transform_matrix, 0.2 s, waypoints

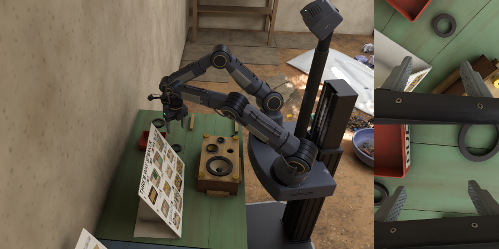R 563 -334 86, 0 1 -100, -6 -100 -1, 89. L 536 -155 169, 0 1 -100, -92 -40 0, 69. Base. Camera 655 1145 1209, -10 -78 -61, -99 13 1
right matrix: 0.998 -0.061 0.000 0.563 -0.061 -0.998 0.008 -0.334 0.000 -0.008 -1.000 0.086; gripper: 0.089
left matrix: 0.398 -0.917 0.000 0.536 -0.917 -0.398 0.009 -0.155 -0.008 -0.003 -1.000 0.169; gripper: 0.069
base: 0.000 0.000 0.000

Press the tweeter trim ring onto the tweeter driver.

right matrix: 0.999 -0.043 0.000 0.586 -0.043 -0.999 0.001 -0.380 0.000 -0.001 -1.000 0.079
left matrix: 0.366 -0.931 0.000 0.533 -0.931 -0.366 0.002 -0.185 -0.002 -0.001 -1.000 0.128
